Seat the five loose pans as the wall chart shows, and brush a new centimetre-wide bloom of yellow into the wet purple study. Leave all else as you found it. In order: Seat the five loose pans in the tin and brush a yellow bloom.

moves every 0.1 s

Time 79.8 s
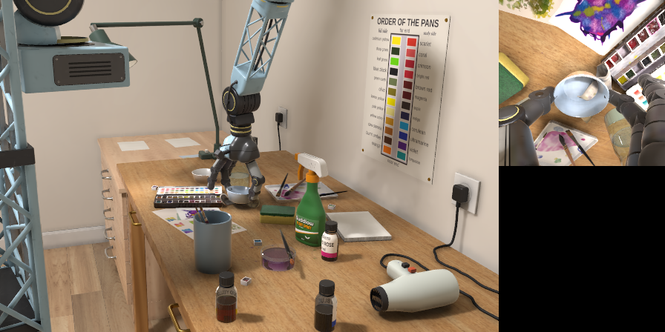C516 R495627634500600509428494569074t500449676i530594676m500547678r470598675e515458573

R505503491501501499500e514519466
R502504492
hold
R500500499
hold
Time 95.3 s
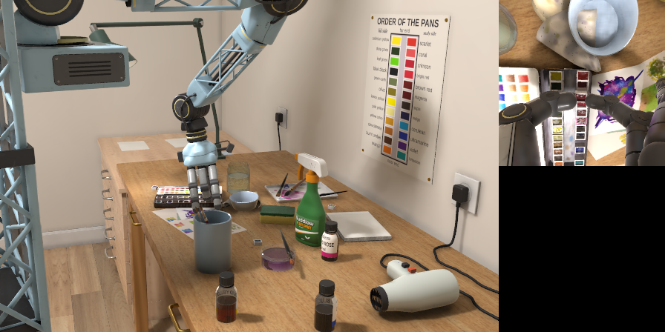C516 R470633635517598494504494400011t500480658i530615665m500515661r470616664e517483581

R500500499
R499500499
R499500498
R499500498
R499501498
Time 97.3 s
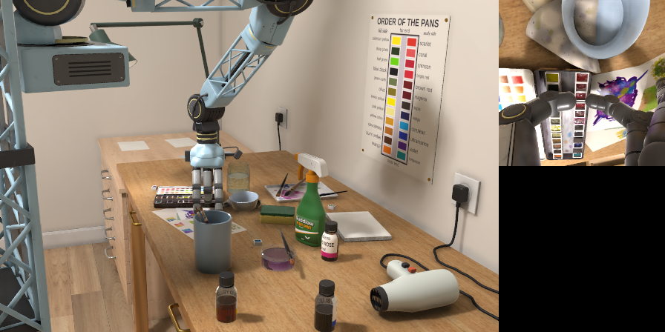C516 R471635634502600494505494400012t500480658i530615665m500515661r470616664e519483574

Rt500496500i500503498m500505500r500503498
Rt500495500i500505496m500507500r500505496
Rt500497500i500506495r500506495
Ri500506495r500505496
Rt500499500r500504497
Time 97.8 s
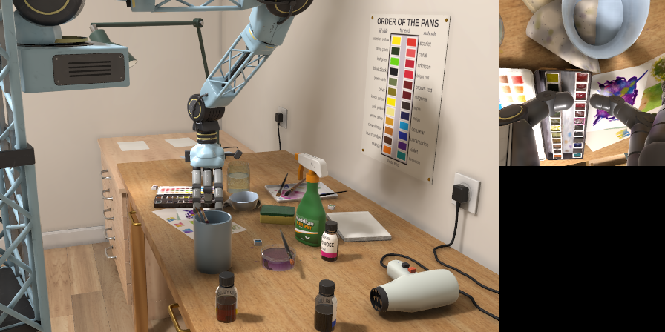C516 R471635634502600494505494400023t500476658i530621659m500522661r470622659e519483574

Ri500503498r500502498
Rt500499500
R500498500r500501499
R500495500
R501490498500503500500r500505496e502496492
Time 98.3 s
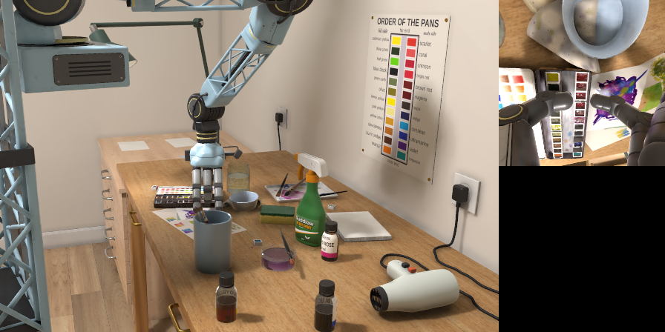C516 R471634634502600494505494400024t500475658i530625657m500522661r470622660e519482574

R502485495500508500500e503493487
R506482488500516500500r500501498
R509481480500523500500
R512484474501529501500
R513488472501532501500r500501500
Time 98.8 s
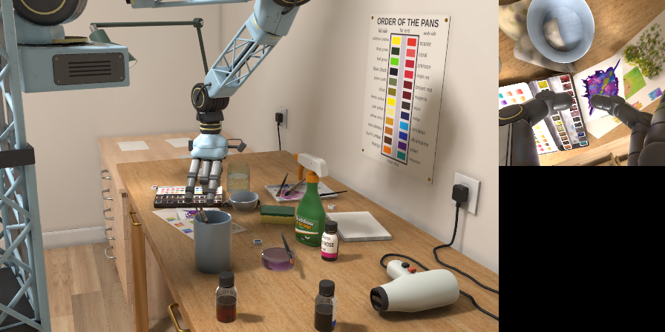C516 R474626626500600494475494403024t500475658i530624657m500522661r470624657e521477561

R514492472501534500500r500500501e506500455
R513494474500534500500r500500501e505503455
R513496475500534500500
R513498475501534500500
R512499476501534500500r500501499
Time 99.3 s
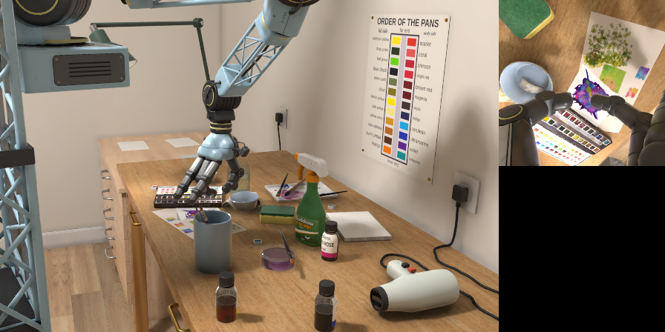C516 R480623613497600497424495435024t500475658i530624657m500523661r470623658e523478539

R512500476500534500500r500502498e499509459
R513501477500534499500e498512458
R513502478500534499500
R513502478500534499500
R514502478500535499500
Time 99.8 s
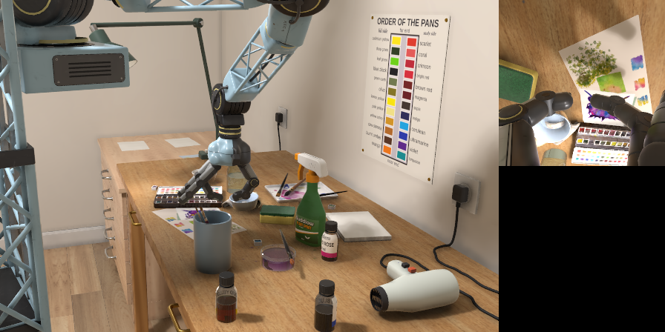C516 R486623602497600499401497490024t500475658i530624657m500523661r470623659e522483518

R514503478500535499500e492515460
R514504478500534499500
R515504478500534499500
R516502479500534499500
R516502478500534499500e488512463
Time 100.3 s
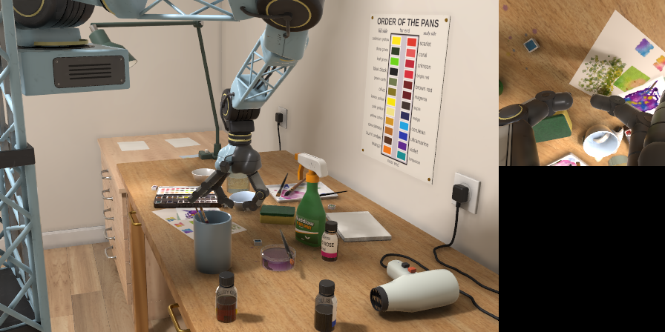C516 R493625591498600500413498549024t500475658i530624657m500523661r470623659e517489498

R516501477500534499500e486512463
R517500474500533499500e484510462
R517499473500533500500e483508465
R517499471499531500500e482508464
R518498470499529499500e482504467
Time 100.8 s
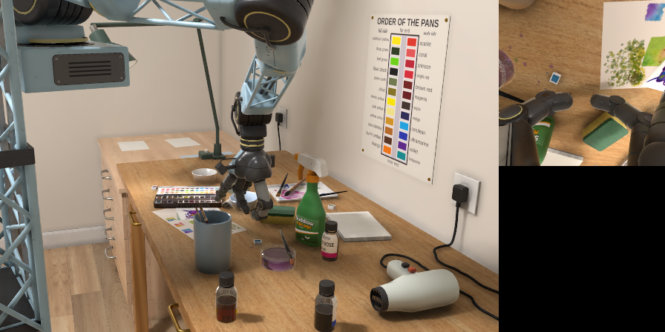C516 R502624578499600501455499589024t500475658i530624657m500523661r470623659e509494480

R516502472499523499500e483505470
R513507476500513500500e487504480
R508509484500505500500
R504505492
hold
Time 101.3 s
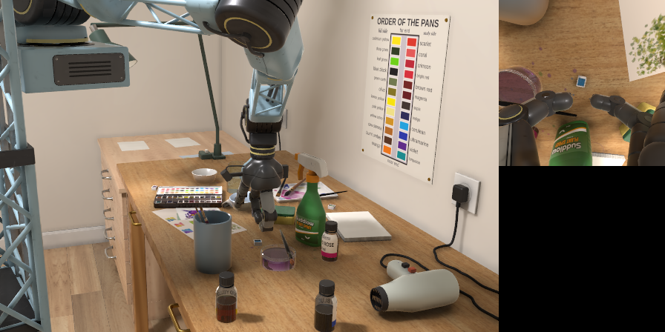C516 R507627568500600500476499597024t500475658i530624657m500523661r470623659e503496470

hold
hold
R497507500500498500500
R495514500499496500500
R494519500499495500500
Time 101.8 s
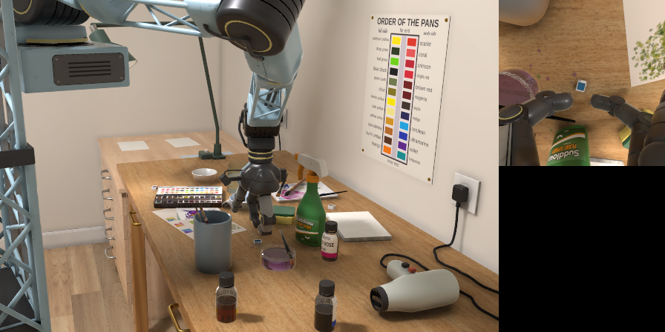C516 R506630568500600500472500596024t500475658i530624657m500523661r470623659e503497471

R496519500500495500500
R497517499
R498514499
R499508500
hold
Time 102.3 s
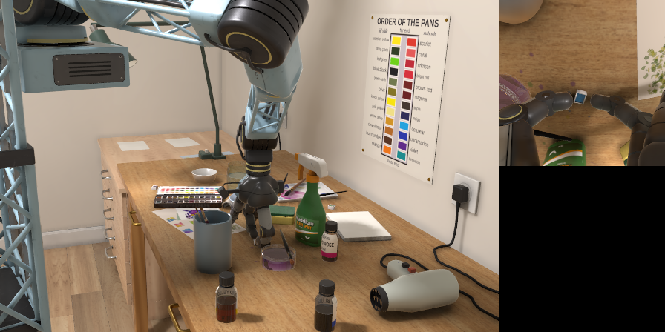C516 R505637567500600500469500595024t500475658i530624657m500523661r470623659e504502472

R500500500
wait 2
Rt500504500m500496499r500502498
Rt500505500m500494499
R501500500
Rt500504500m500495500
Rt500503500m500495500
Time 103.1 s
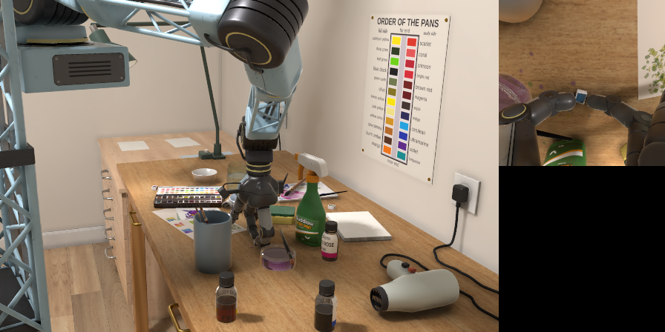C516 R505637567500600500469500595014t500480658i530624657m500517660r470622660e504502472

Rt500503500m500495500
Rt500504500m500495500
Rt500504500m500495500
Rt500500499m500498499r500502498
Rt500500498i500498502r500500499
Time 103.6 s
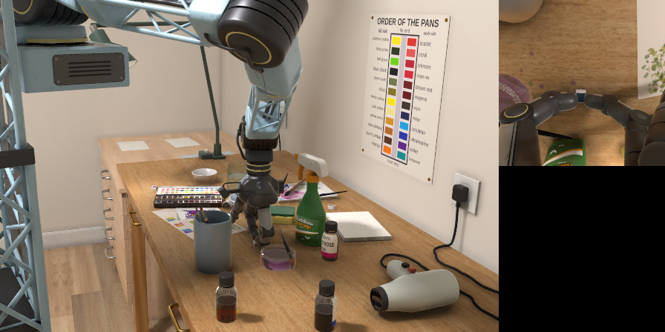C516 R505637567500600500469500595008t500482659i530624657m500513661r470622660e504502472

Ri500496503r500499501
Rt500501499i500496503r500499500
Ri500497502r500501499
Ri500495504
Ri500495504r500496503
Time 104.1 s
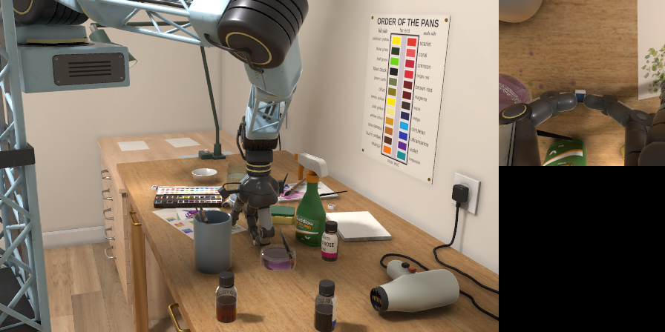C516 R505637567500600500469500595008t500481658i530619662m500512660r470620661e504502472

hold
R500499500
R500497500
R500492500
R499488500
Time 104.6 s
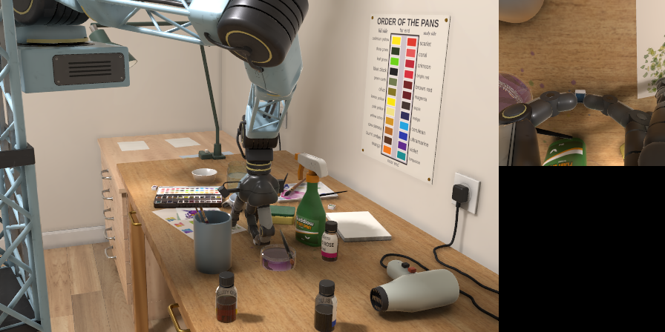C516 R505636567500600500469500595008t500481658i530615665m500512660r470615665e504501472

R500484500
R500483501
R500488500
R499495500
hold
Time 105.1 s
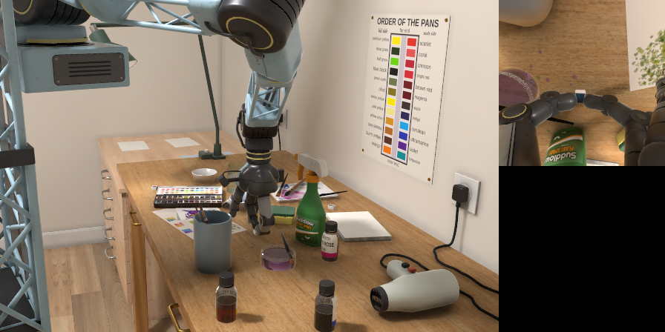C516 R505630567500600500469500595008t500481658i530615665m500512660r470615665e504496471

hold
R500490501500499500500e499494498
R498481503500498500500e500488500
R490483510500496500500e504491507
R480496519500494500500e509503514
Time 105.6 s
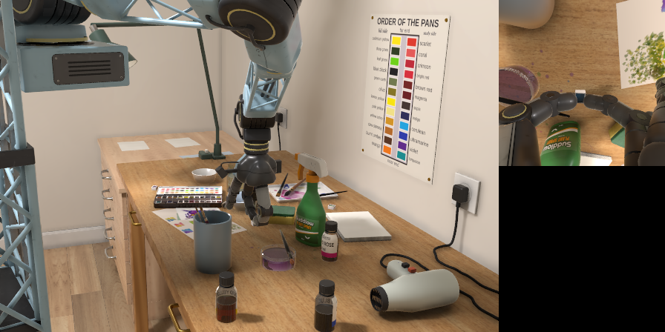C516 R502624570500600500465500594008t500481658i530615665m500512660r470615665e504493472

R477512523500493500500e512516521
R480525520500493500500e511526522
R488527512e505528514
R495524504500498500500e497530501
R499514500e495521496
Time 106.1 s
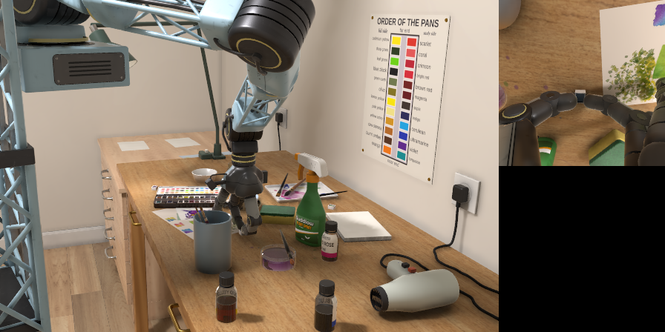C516 R496635577500600500458500591008t500481658i530615665m500512660r470615665e507504479

Re497509496
hold
hold
hold
hold
R500502500
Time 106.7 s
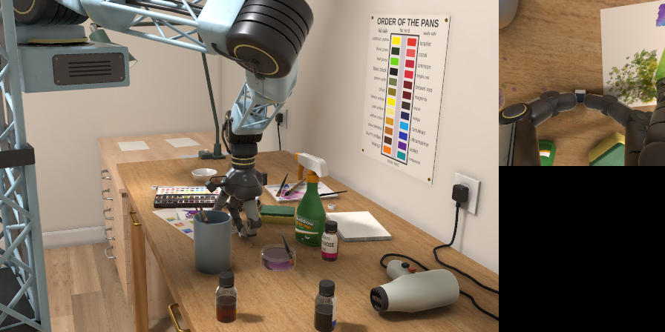C516 R496636577500600500458500591008t500481658i530615665m500512660r470615665e507507478

R500503500
R500503500
R500503500
R500503500
R500503500t500502500m500497499e498506498
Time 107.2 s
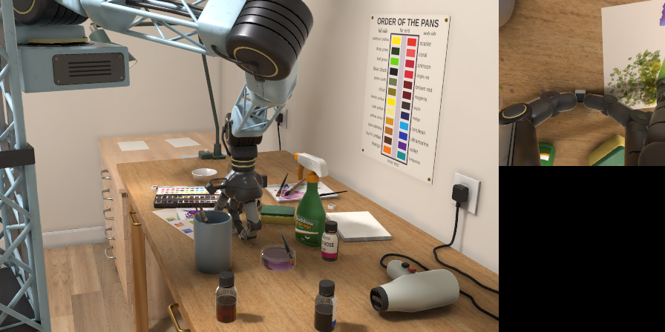C516 R496637577500600500458500591008t500481658i530615665m500512660r470615665e507508479

R500502500e495511495
R500500500e501498501
hold
hold
hold
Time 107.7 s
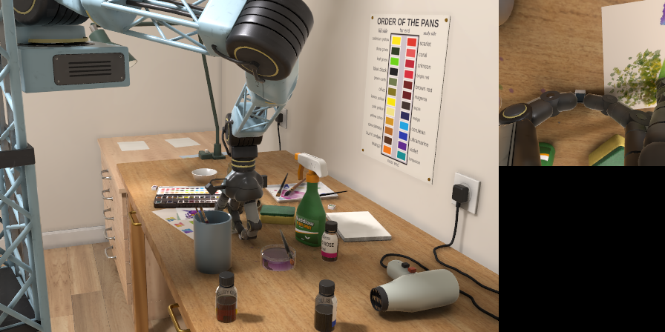C516 R496637577500600500458500591008t500481658i530615665m500512660r470615665e507508479

hold
hold
Rt500501500m500498499
Rt500501500m500499500e496507494
R500500500t500499500m500501500e494511493
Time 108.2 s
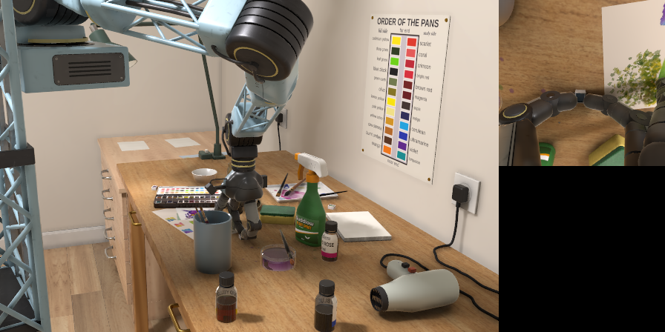C516 R496637577500600500458500591008t500481658i530615665m500512660r470615665e506509478

hold
Rt500498500m500502500
Rt500496500i500504497m500506500r500504497
Rt500493500i500507495m500509500r500507495
Rt500495500i500508494r500507494
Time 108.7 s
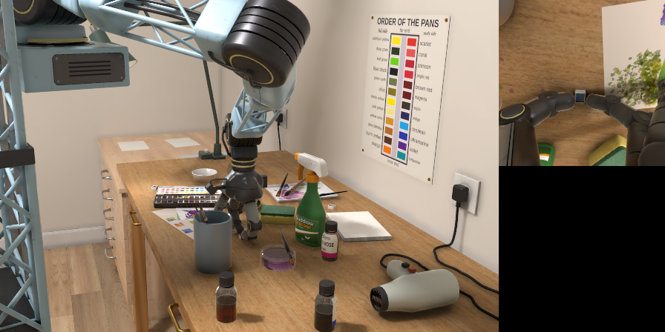C516 R496637577500600500458500591018t500477658i530619662m500518660r470619662e505510477

Rt500498500i500505495r500505496
Rr500503497
Ri500503497r500502498
Ri500503497
R500498500i500503497
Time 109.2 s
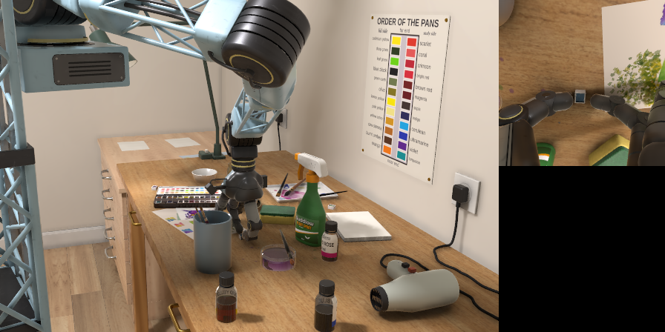C516 R496637577500600500458500591024t500475658i530620661m500522660r470621660e505510477

R499493500i500503497r500503497e496503494
R500489500500497500500i500503497e495502492
R500490500500492500500i500503497r500503497
R500493500500485500500i500503497
R499495501500477500500i500503497r500503497
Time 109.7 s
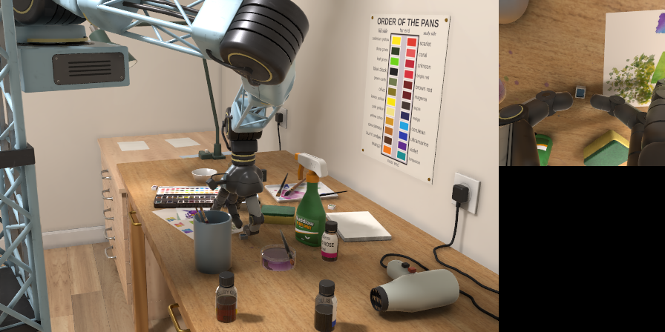C516 R496633577500600500448500586024t500475658i530617664m500522660r470619662e505508476

R498495500500471500500i500505496r500503497
R498495501500468500500r500506495
R498496502500467500500r500507494e511475516
R497497501499467500500i500505495r500507493e511477519
R498497501499466500500i500504496r500503497
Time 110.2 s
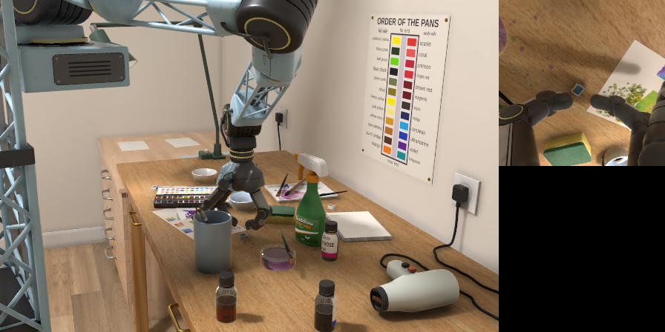C516 R495631577500600500411500546024t500475658i530621660m500522660r470623658e511496484

R500497500500466500500i500504496r500502498
R502496500500467500500i500503497e507476516
R502496499500467500500r500504496e507474519
R502496500500467500500e508470524
R500496501500469500500i500503497e508469530
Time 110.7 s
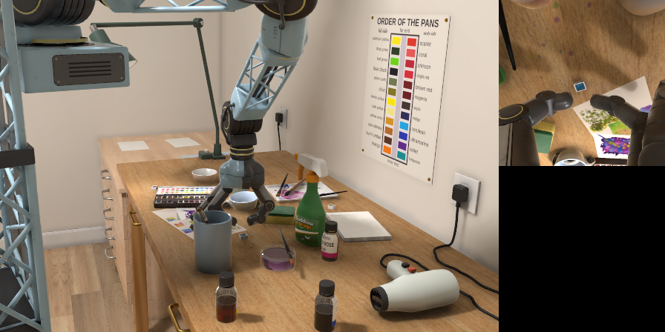C516 R495630577500600500401500488024t500475658i530619662m500522660r470622659e515482495

R499498501500473500500i500503497r500504496
R499501500500480500500i500503497
R499503500500487501500i500507494
hold
Ri500508493
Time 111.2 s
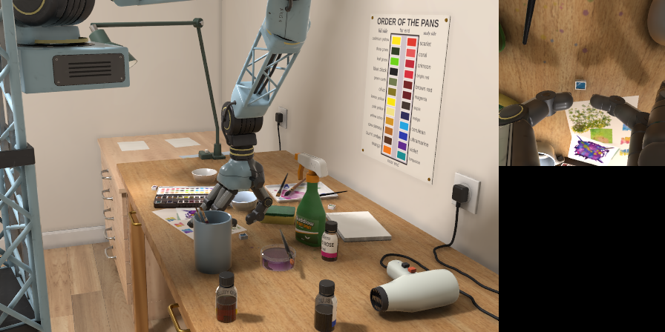C516 R495630577500600500410500457024t500475658i530622660m500522660r470622660e517475503

Ri500503497
hold
R501501500
R501507498
R502514495499500499500
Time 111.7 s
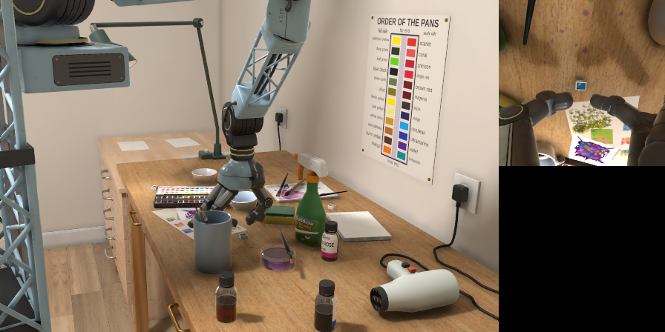C516 R495631577500600500409500458024t500475658i530625657m500522660r470622660e518476503

R502518495
R502518498
R501512500
R500505500
hold
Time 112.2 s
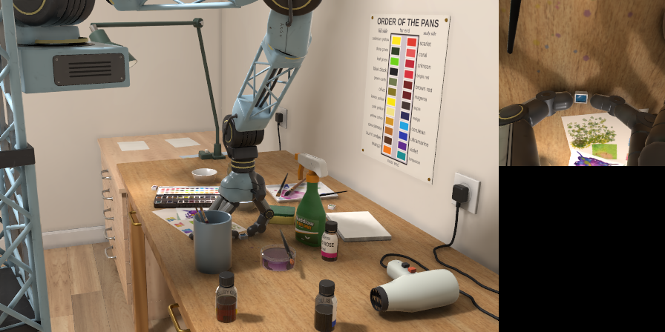C516 R496638576500600499409500458024t500475658i530625657m500522660r470622660e518482503

hold
hold
Rt500503500m500497500r500503497
R500499500t500505500m500495500
Rt500505500m500495500
Rt500504500m500495500
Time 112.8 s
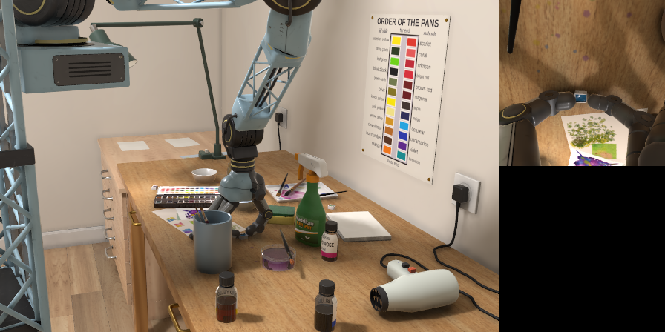C516 R496637576501600499409500458015t500479658i530625657m500518660r470621660e518482503

Rt500504500m500495500
Rm500495500
Rt500500499i500499501m500498499r500503497
Ri500495504m500498498r500501499
Ri500493506r500499500
Rt500502499i500493506m500497499
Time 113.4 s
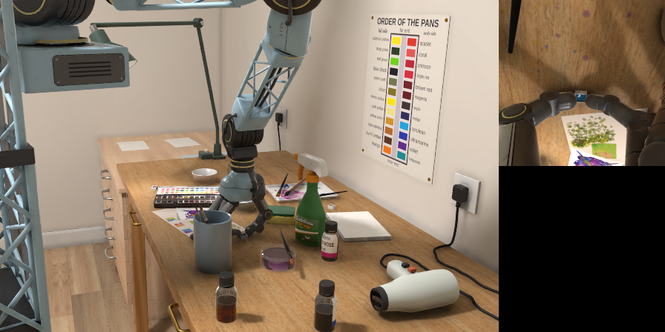C516 R496637576501600499409500458012t500480658i530620661m500515660r470617663e518482503

Ri500495504m500498500r500501499
hold
hold
R500499500i500499501m500497499
R500497500
R500493500
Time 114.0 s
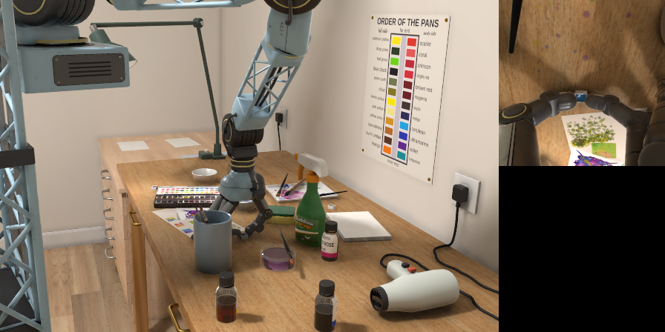C516 R496637576500600499409500458011t500480658i530616665m500515660r470616665e518481503

R500488500
R500484500
R500482500
R499488500
R500495500
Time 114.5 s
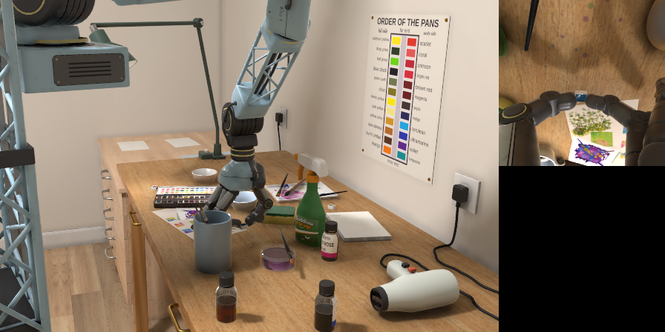C516 R496630576501600499409500458011t500480658i530615665m500515660r470616665e517474503

hold
hold
R497490502500499500500e499492498
R494480506500497500500e498486501
R484477516500492500500e502482513
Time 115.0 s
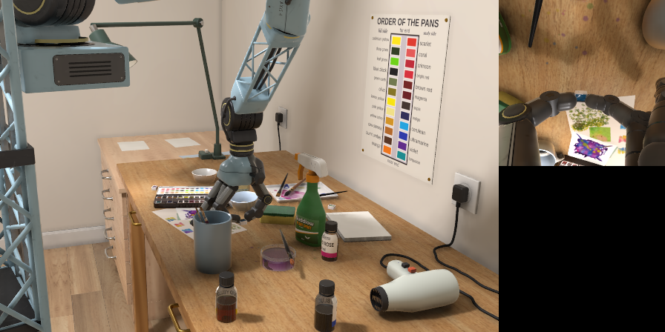C516 R495626577501600499410500456011t500480658i530615665m500515660r470616665e517471503

R475482526500487500500e506489528
R469489533500482501500e509495538
R467495533500479501500e509501544
R467498532500476500500e508505548
R468500532500476500500
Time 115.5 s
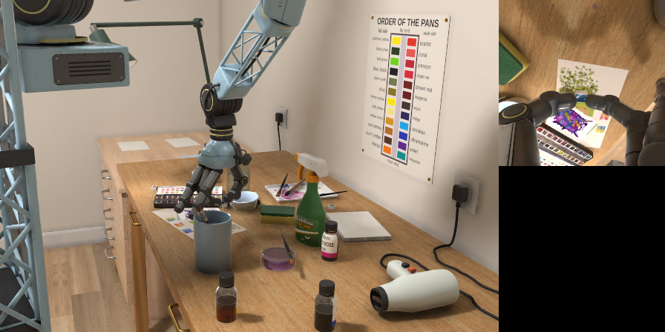C516 R481621591500600500428500431011t500480658i530615665m500515660r470616665e521469521

R469500532500476500500
R470500531500475501500
R470500530500475501500
R470500530500476500500e499503549
R469499531501476500500
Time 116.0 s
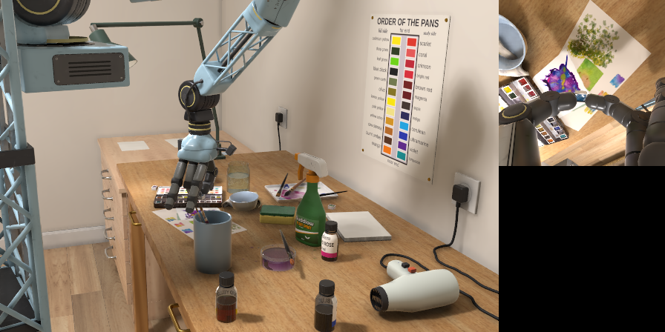C516 R466621607500600500464500407011t500480658i530615665m500515660r470616665e522470548

R469499532501476500500
R467499533500477500500
R466500534500480500500e488504555
R465502535500484501500e487509551
R467506533500489501500e487515546
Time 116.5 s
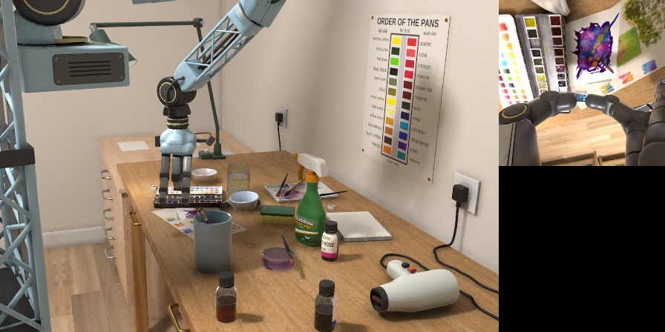C516 R449621624500600500501500400011t500480658i530615665m500515660r470616665e517472575

R475511525500494500500e490519535
R485514515
R494511505
hold
hold
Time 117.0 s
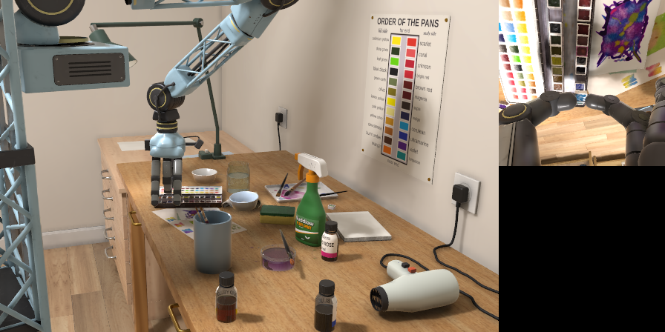C516 R442626632500600500506500400011t500480658i530615665m500515660r470616665e515479586

hold
R503502501499500503500
R507505502498500507500
R510509503497500509500
R510510503497500508500
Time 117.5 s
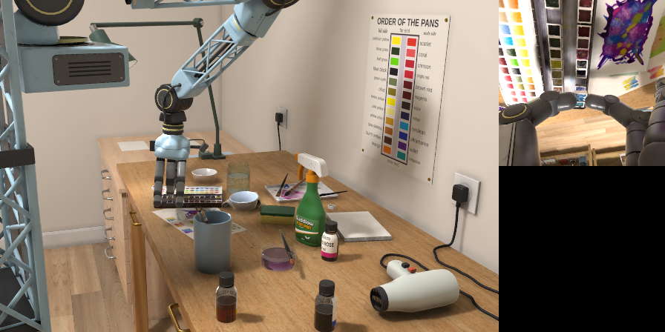C516 R444628632493600497506498400011t500480658i530615665m500515660r470616665e515479583

R508510504498500506500
R505509503499501504500
R502508500
R501506499500500501500
R500504500
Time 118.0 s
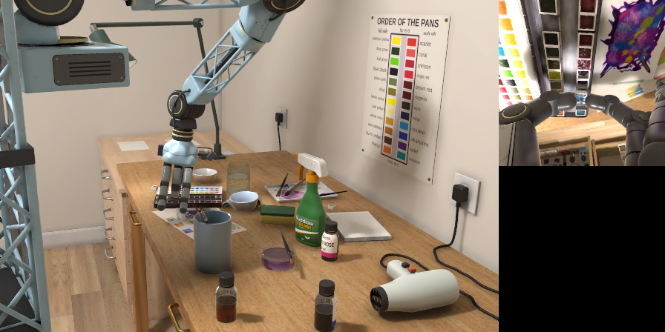C516 R446632633486599495505496400011t500480658i530615665m500515660r470616665e516482582

R500503500
hold
hold
R501500500
R501500499
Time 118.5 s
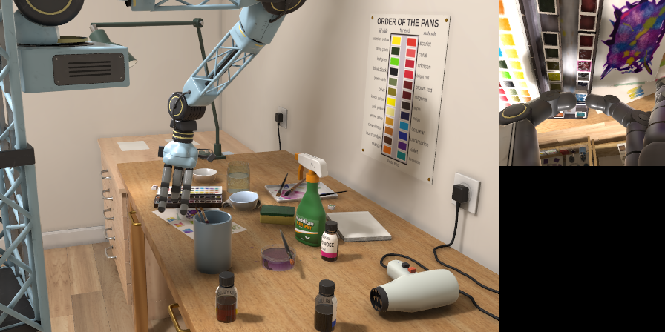C516 R446633633486599496506496400011t500480658i530615665m500515660r470616665e516482582

R502500498
hold
R501501499500500498500
R499501499500500496500
R498502499500500494500
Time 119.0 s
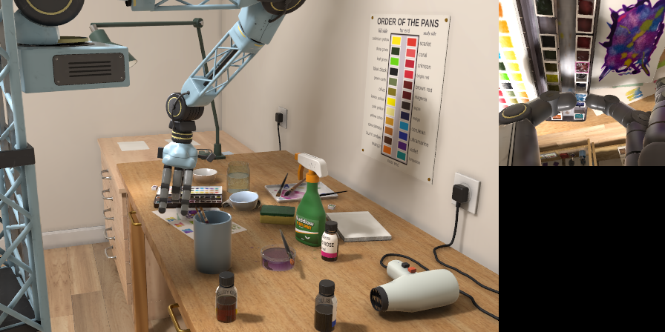C516 R447634632490599496506496400011t500480658i530615665m500515660r470616665e516482583

R498502499500500491500
R498503499500500491500
R498502500501500492500
R498501500501500495500
hold
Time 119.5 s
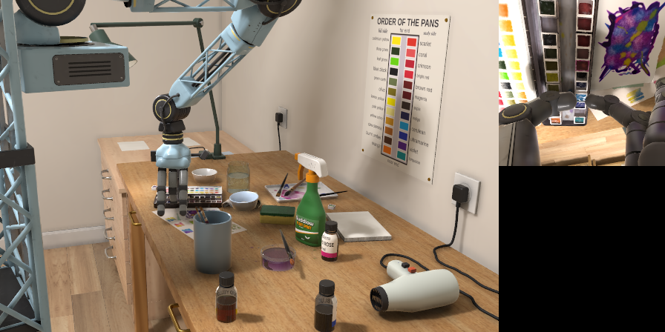C516 R446634632501600496505496400011t500480658i530615665m500515660r470616665e514484589

hold
hold
Rt500501499m500499499r500502499
R500501500t500501500m500499500r500501500
Rt500499500m500501500
hold
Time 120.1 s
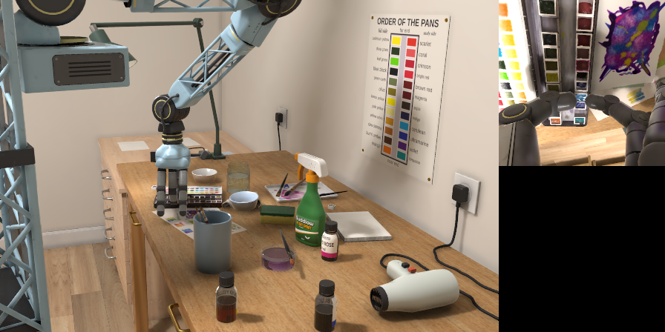C516 R446635632502600496505496400011t500480658i530615665m500515660r470616664e513484590

Rt500498500m500502500
Rt500498500m500502500
Rt500495500i500501500m500506500
Ri500505496m500506500r500505496
Rt500497500i500506495r500507495
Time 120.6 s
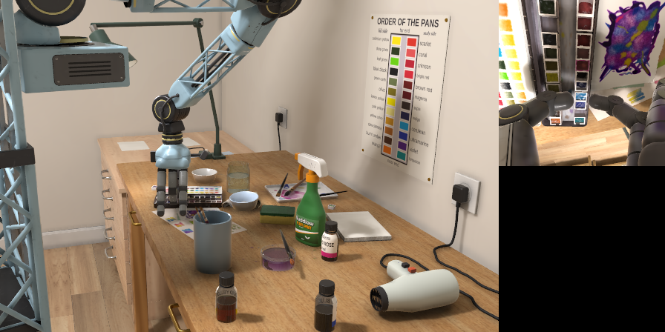C516 R446635632502600496505496400022t500476658i530617664m500521660r470617664e513484590

hold
Ri500508493r500505495
Ri500505496r500504496
R500498500i500505496r500505496
R500495500r500503497
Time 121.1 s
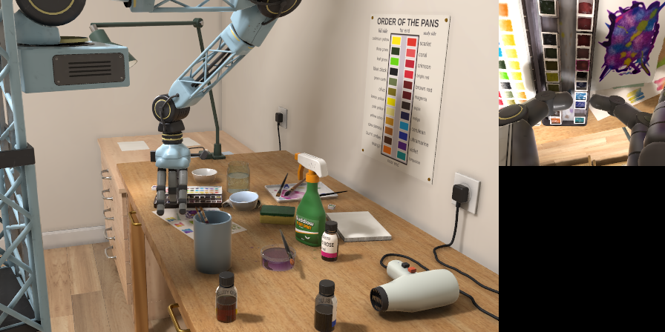C516 R446634632502600496505496400024t500475658i530623658m500522660r470622660e513484590

R498490503500501500500r500505496
R495486508499503500500i500502498r500502498
R489487518499505500500
R483492531498508500500
R478498540497512501500e486513529
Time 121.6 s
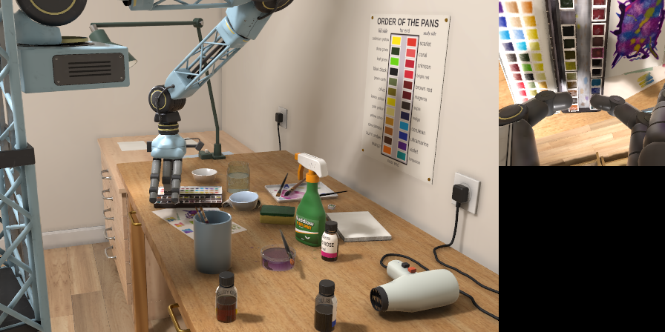C516 R441629641501600494496494400024t500475658i530623659m500522660r470624657e511481595

R475501545497515501500e483520532
R475502546497516501500
R475501547497515501500
R476498546498514501500
R476493541499512501500
